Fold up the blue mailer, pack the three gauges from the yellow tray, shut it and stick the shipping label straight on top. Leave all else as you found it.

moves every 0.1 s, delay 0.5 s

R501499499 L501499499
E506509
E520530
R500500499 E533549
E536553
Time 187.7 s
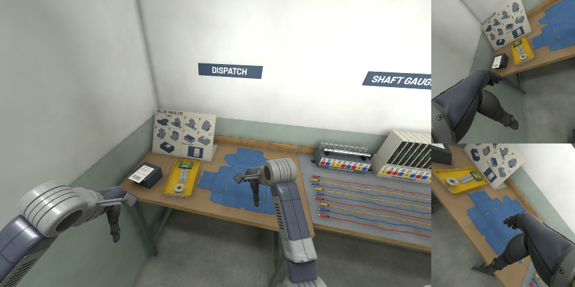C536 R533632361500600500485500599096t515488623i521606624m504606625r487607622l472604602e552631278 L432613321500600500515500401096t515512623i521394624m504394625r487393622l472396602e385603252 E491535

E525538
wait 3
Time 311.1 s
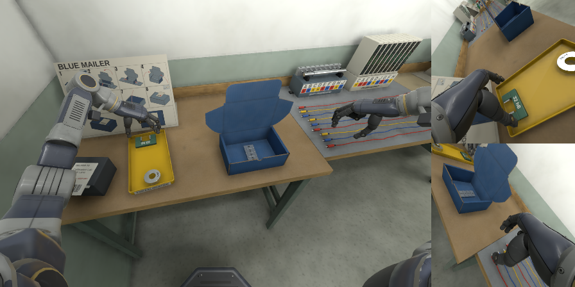C549 R607599355490599509428486568057t515511624i524583625m507583625r490540566l478539560e615585268 L427620372500600500404500472094t515508624i524400626m507398625r490460566l479461560e404588295 E500548

hold
L500499499
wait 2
L500509500
L500518500
L500520499e501505499
L500518499
L499517499
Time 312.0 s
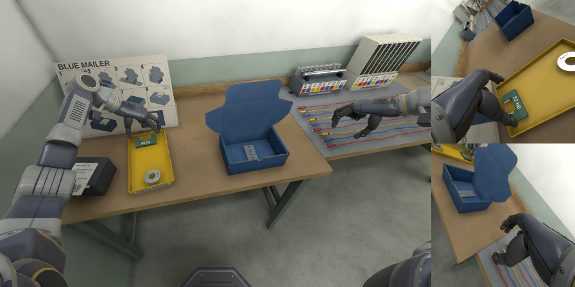C549 R607599355490599509428486568057t515511624i524583625m507583625r490540566l478539560e615585268 L428619372500600500404500472094t515508624i524400626m507398625r490460566l479461560e404588295 E500548

L499516499
L500509499
hold
Lt500498501
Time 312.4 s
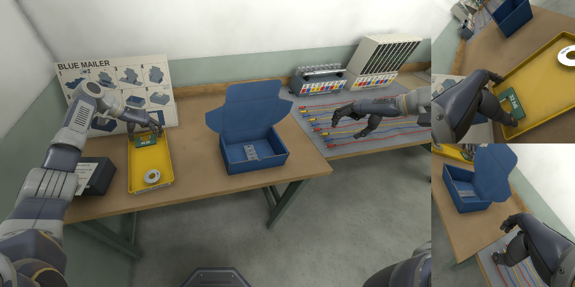C549 R607599355490599509428486568057t515511624i524583625m507583625r490540566l478539560e615585268 L428626372500600500404500472094t515508624i524400626m507398625r490460566l479461560e404590294 E500548

L500500499t500497501
Li500500499m500504500
Lt500501500i500501499m500505500
Li500500499m500505500
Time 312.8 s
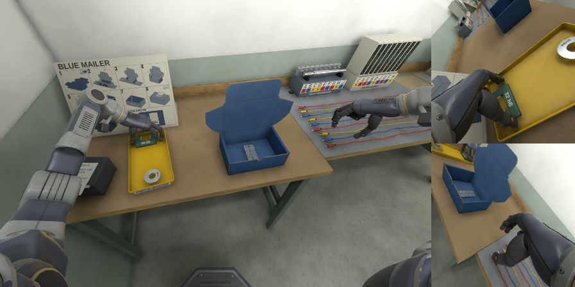C549 R607598355490599509428486568057t515511624i524583625m507583625r490540566l478539560e615585269 L428632373500600500404500472096t515510624i524400626m507398625r490460566l479461560e405592294 E500548

Li500498498m500505500
Lt500499500i500496498m500505500
Lt500501500i500496498m500505500
Li500491498m500505500
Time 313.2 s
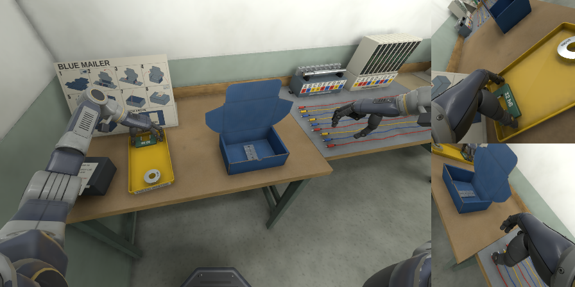C549 R607598355490599509428486568057t515511624i524583625m507583625r490540566l478539560e615585269 L428632373500600500404500472094t515510624i524402627m507400625r490460566l479461560e405592294 E500548

Lm500505500
Lt500499500m500505500
Lm500505500
Lm500505500
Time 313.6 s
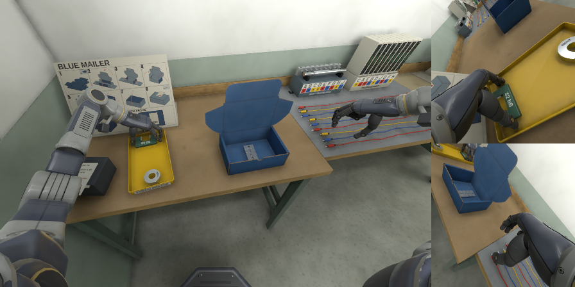C549 R607598355490599509428486568057t515511624i524583625m507583625r490540566l478539560e615585269 L428632373500600500404500472091t515512623i523405627m507407625r490460566l479461560e405592294 E500548

Lt500497501m499500500
Lt500481504i500505501m500506499r500500499l500500499
Lt501467504i500512503m500513498r500500497l500500497
L500498499t501457501i500516503m500519496
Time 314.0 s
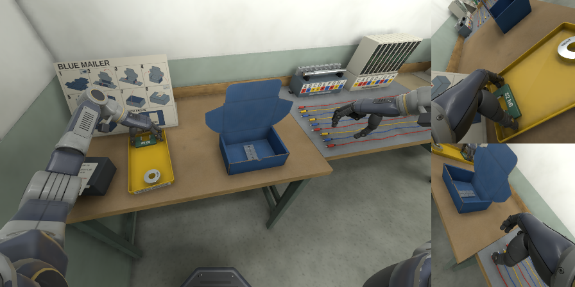C549 R607598355490599509428486568057t515511624i524583625m507583625r490540566l478539560e615585269 L428632373500600500404500472091t515512623i523398626m507413625r490460566l479461560e405592294 E500548

L501492499t501461501m499521496r500500497l501500497
L501484499m499524494r500500497
L500473499i499508501r500500497l501499498
L500468498t499464500r500500497l500500498
L500478498r500500497l500500498
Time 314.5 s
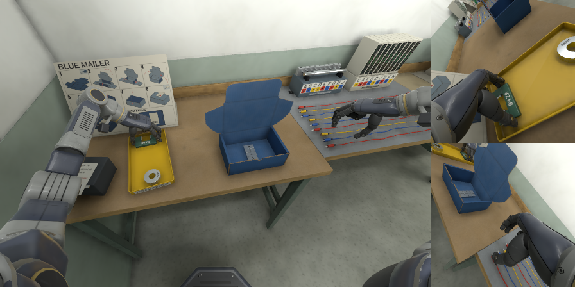C549 R607598355490599509428486568057t515511624i524583625m507583625r490540566l478539560e615585269 L427632373500600500404500472083t515507624i523406628m507413625r490460565l479460558e405592294 E500548

hold
L500498499r500499498l500499498
hold
L502496498500499500500
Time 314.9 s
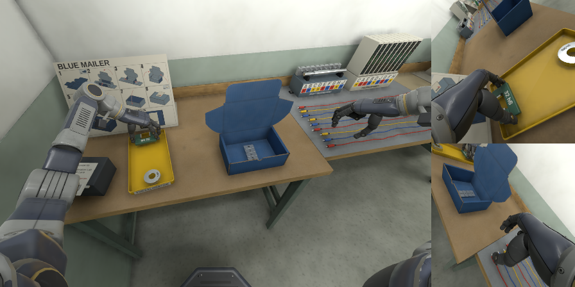C549 R607599354490599509428486568057t515511624i524583625m507583625r490540566l478539560e615585268 L428626372500600500404500472079t516504625i523410628m506412626r490460561l479460555e404590294 E500548

L514487492500490500500t498465500r499499499l500499499
L528476485500480500500e493517483
L538474480501473500500
L545480477500467500500m500524495r500499499
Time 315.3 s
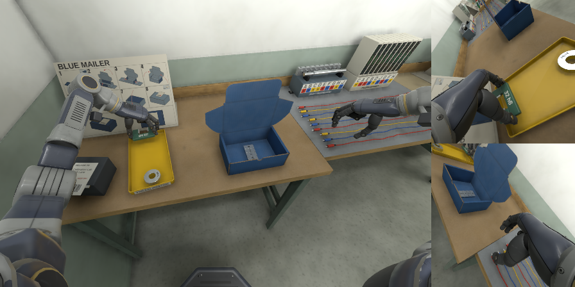C549 R607598354490599509428486568057t515511624i524583625m507583625r490540566l478539560e615585268 L428621372500600500404500472079t516504625i523410628m506412626r490460558l479460553e404588295 E500548

L552485475500463500500
L556490474500461500500e520522497
L558494472500459500500e527517507
L559495471500458499500e533507518
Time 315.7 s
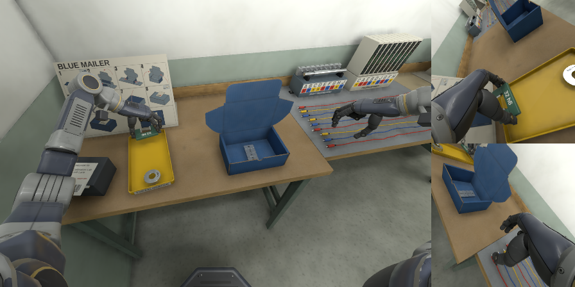C549 R607598354490599509428486568057t515511624i524583625m507583625r490540566l478539560e615585268 L434615369500600500409500458079t515504625i523410628m506412626r490458557l478458551e402592291 E500548

L560495473501458499500e542498528
L560495478501461500500e552489535
L560495485500468500500e559483534
L560495498500480500500e558480528
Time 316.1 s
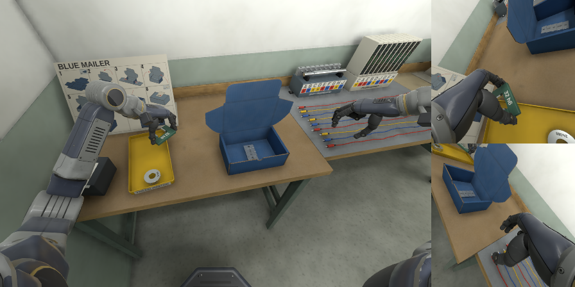C549 R607599355490599509428486568057t515511624i524583625m507583625r490540566l478539560e615585269 L459610358499600500450499413079t515504625i523410628m506412626r490458556l478458551e409604287 E500548

L560495509500491500500e553479521
L558495515t498466501i500508501r500499500e549478515
L554498516500500499500e544480509
L543510512e533488503
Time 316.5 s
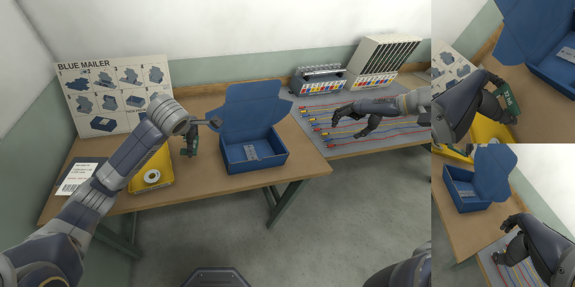C549 R607599355490599509428486568057t515511624i524583625m507583625r490540566l478539560e615585269 L482608348499600500502500400079t515504625i523410628m506412626r490458556l478458551e424603297 E500548

L529522508
L513532504
L502536501
L498534500
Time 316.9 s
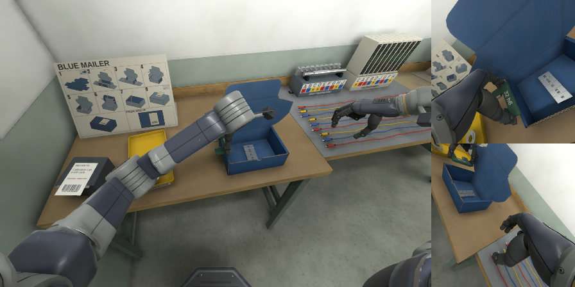C549 R607599355490599509428486568057t515511624i524583625m507583625r490540566l478539560e614585268 L508607351499600499521500402079t515504625i523410628m506412626r490457556l478458551e448594306 E500548

L498528499
L498522499
L499515499
L499506499t501466501
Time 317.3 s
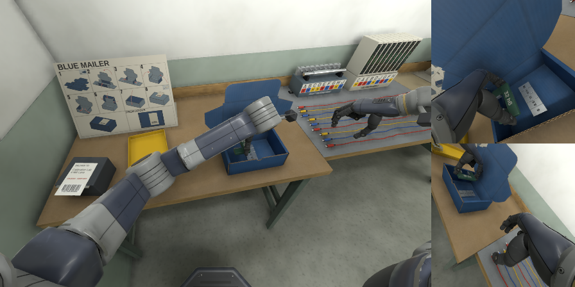C549 R607599355490599509428486568057t515511624i524583625m507583625r490540566l478539560e614585268 L522616355499600499521500402079t514505625i523410628m506412626r490457556l478458551e458593306 E500548

hold
hold
hold
hold
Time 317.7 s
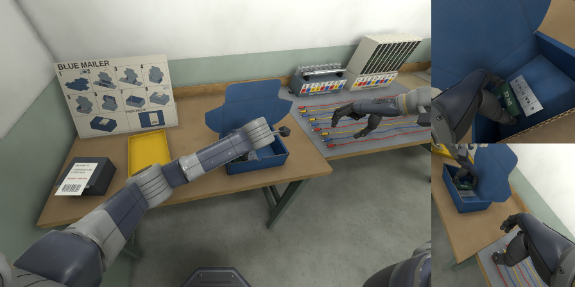C549 R607599355490599509428486568057t515511624i524583625m507583625r490540566l478539560e614585268 L522629355499600500520500402079t514505625i523410628m506412626r490457556l478458551e456599302 E500548

hold
L498497499
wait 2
Lt501468501m500523495
L499499499t500485502i500503501m500511499
L499499498t500499500i500501500m500501500
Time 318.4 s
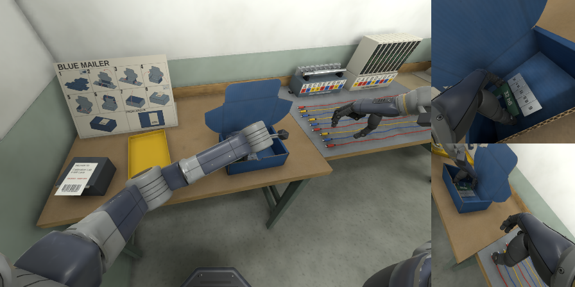C549 R607599355490599509428486568057t515511624i524583625m507583625r490540566l478539560e614585269 L522631355500600500520500402079t514505625i523410628m506412626r490457556l478458551e456600301 E500548

L499498497
L499497497m500501500
L500498497t500497501i500499500
L500498496
L500495497t500497501
L499490498m500502500
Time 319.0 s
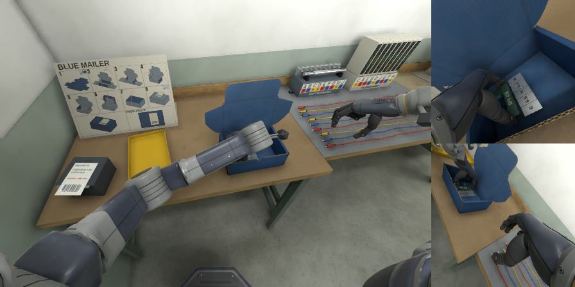C549 R607599355490599509428486568057t515511624i524583625m507583625r490540566l478539560e614585269 L522631355500600500520500402081t514506624i523410628m507411626r490457556l478458551e456600301 E500548

L499480499t501500500i501487497m500492499r500503510l501503508
L499470499t501500499i501491497m500490499r500502507l501502506
L499461499l500501504
L499459499i500500499r500500502l500500502
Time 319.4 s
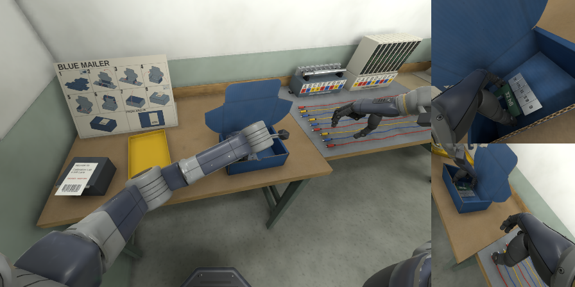C549 R607599355490599509428486568057t515511624i524583625m507583625r490540566l478539560e614585269 L522631354500600500520500402081t514506625i523410628m507411626r490457556l478458551e456600301 E500548

L499473499
Lr500500502l500500502
Lr500500501
L499500499
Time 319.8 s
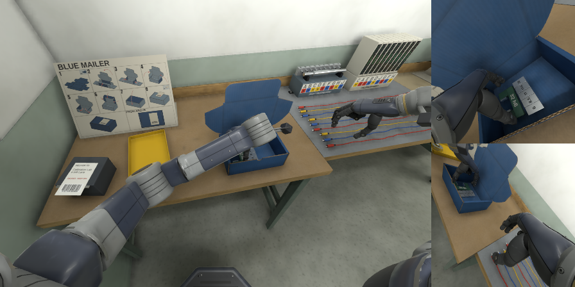C549 R607599355490599509428486568057t515511624i524583625m507583625r490540566l478539560e614585269 L522622354500600500520500402086t515504625i524402627m507405625r490459563l479461557e457597303 E500548

hold
hold
hold
L499500499
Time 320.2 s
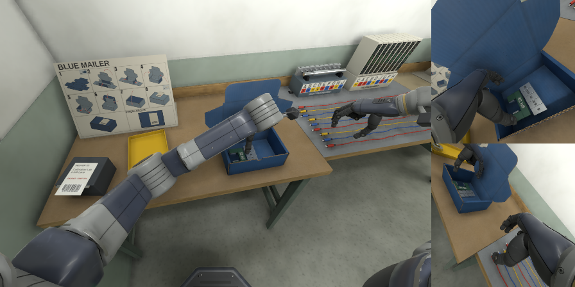C549 R607599355490599509428486568057t515511624i524583625m507583625r490540566l478539560e614585269 L522611354500600500520500402087t515504624i524402626m507402625r490459565l478461559e459592306 E500548

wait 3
L480490493t500494500i500504500m500506500
L459483488
L445489485t500494500i500504500m500505500e459513497
L439498483t500496500i500504500m500504500e453518491
L437501482500504500500i500504500e451521483
L438502481500510500500i500499500m500501500e449522476
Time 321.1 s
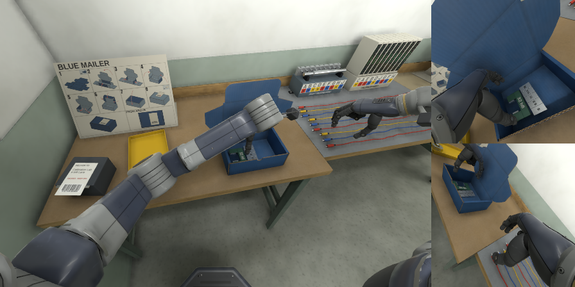C549 R607599355490599509428486568057t515511624i524583625m507583625r490540566l478539560e614585269 L522611354500600500520500402087t515504624i524402626m507402625r490459566l478461560e459592306 E500548

L438502480499519501500t500494500i500501500m500503500l501500499e445522468
L438501480499528501500t500499500i500502500m500500501l501500500e445522458
L439501480500534500500t500501500e450521450
L439501479500536500500m500499500e459518447
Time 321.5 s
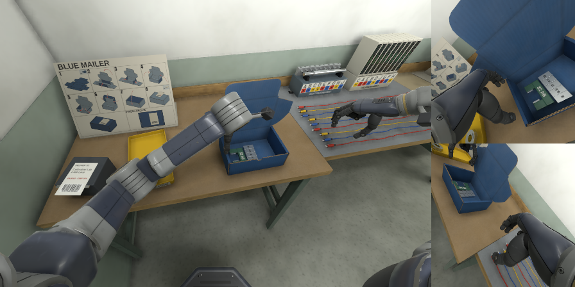C549 R607598355490599509428486568057t515511624i524583625m507583625r490540566l478539560e614585269 L501607348500600500520500402074t515497624i524407626m507409625r490459566l478461560e443598304 E500548

L440502480500536500500e469513451
L444507481500534500500e479509457
L460521487500524500500
L479531493500513501500
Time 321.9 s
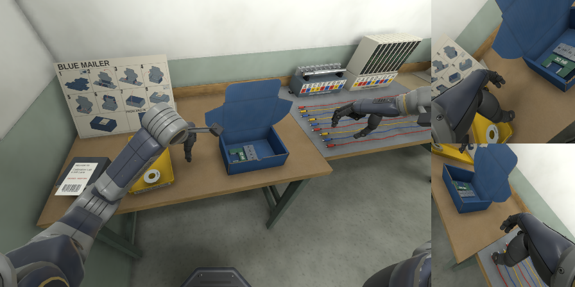C549 R607599355490599509428486568057t515511624i524583625m507583625r490540566l478539560e614585269 L474608340500600500493500400067t515493624i524410626m506412625r490459566l479461559e419608289 E500548

L492523496
hold
L499500499500501500500
hold
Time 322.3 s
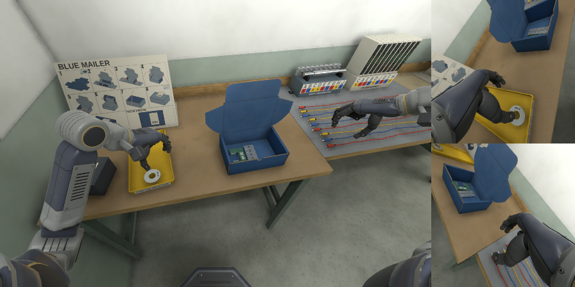C549 R607598355490599509428486568057t515511624i524583625m507583625r490540566l478539560e615585269 L449610332500600500443501418070t515495624i524411626m507411625r490459566l479461559e405615268 E500548

hold
L500509499
L500518499
L500520499
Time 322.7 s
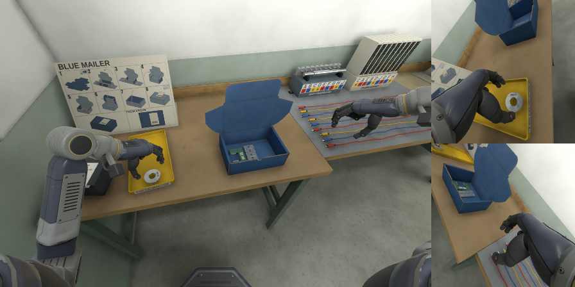C549 R607599355490599509428486568057t515511624i524583625m507583625r490540566l478539560e615585269 L443619330500600501434500425070t515495624i524411626m507411625r490459566l479461559e407620259 E500548

L499518499
L499517499
L499516499
L500509499
